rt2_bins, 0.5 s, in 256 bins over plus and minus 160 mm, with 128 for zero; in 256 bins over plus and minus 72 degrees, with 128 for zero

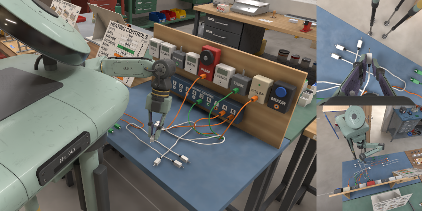R 473 -124 938, -26 -2 -97, -17 99 2, 14. Base. Camera -258 -466 1558, 78 35 -52, 44 -90 5

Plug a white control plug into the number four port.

0 185 142 143 136 130 196 255 128 128 128
